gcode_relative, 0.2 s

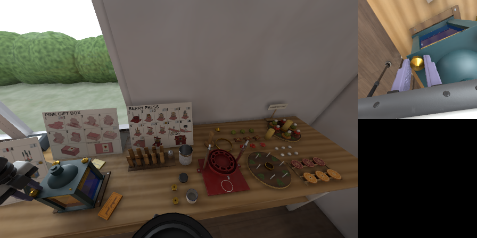R 487 496 194, 0 0 -100, 98 -20 0, 24. Base. Head -7 39. Camera 255 -10 677, 77 -9 -63, -12 -99 0

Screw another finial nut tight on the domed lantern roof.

G91 G1 X0.0 Y0.0 Z0.0 A0.0 B0.0 C-23.5 S18.1
